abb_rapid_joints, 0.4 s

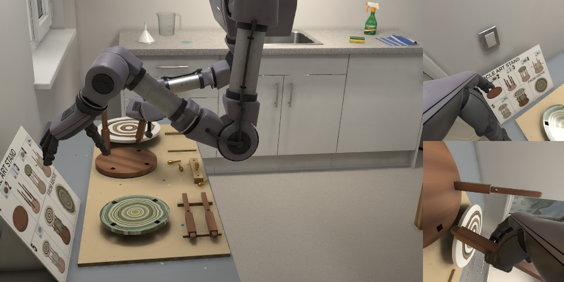R joints -22 13 102 119 74 -148, 261 -473 962, -33 -80 -51, 89 -45 13, 16, tips 15 30 124, 22 61 125, 5 61 125, -12 43 56, -28 40 51. L joints 0 5 129 21 -97 8, 420 223 1147, -13 -25 -96, -99 13 10, 96, tips 15 12 123, 26 -105 124, 5 -106 125, -16 -106 122, -40 -102 103. Torso joints 784. Base. Camera 292 1302 1629, -15 -91 -39, -99 15 3
T_ROB_R: MoveAbsJ [-22.3,13.4,102.0,119.5,73.5,-148.4], vmax, fine, tool0;
T_ROB_R: g_MoveTo 15.7;
T_ROB_R: Set_thumb [15.4,29.9,124.2];
T_ROB_R: Set_index [21.7,60.7,125.3];
T_ROB_R: Set_middle [5.0,60.5,125.0];
T_ROB_R: Set_ring [-11.8,42.8,55.7];
T_ROB_R: Set_little [-27.7,39.8,50.8];
T_ROB_L: MoveAbsJ [-0.1,5.4,128.8,20.8,-96.5,8.4], vmax, fine, tool0;
T_ROB_L: g_MoveTo 96.0;
T_ROB_L: Set_thumb [15.0,12.0,123.1];
T_ROB_L: Set_index [25.9,-105.4,124.4];
T_ROB_L: Set_middle [5.0,-106.2,125.3];
T_ROB_L: Set_ring [-16.1,-106.4,121.7];
T_ROB_L: Set_little [-39.7,-102.0,103.2];
Set_torso [783.8];
Set_base [0.0,0.0,0.0];

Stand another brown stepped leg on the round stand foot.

T_ROB_R: MoveAbsJ [-11.7,6.6,90.7,108.5,80.8,-158.7], vmax, fine, tool0;
T_ROB_R: g_MoveTo 1.1;
T_ROB_R: Set_thumb [20.3,64.0,109.1];
T_ROB_R: Set_index [19.7,41.8,117.4];
T_ROB_R: Set_middle [5.0,43.9,116.4];
T_ROB_R: Set_ring [-11.7,42.9,55.6];
T_ROB_R: Set_little [-27.4,39.9,50.7];
T_ROB_L: MoveAbsJ [-0.1,5.5,128.8,20.9,-96.5,8.4], vmax, fine, tool0;
Set_base [0.0,0.1,0.0];
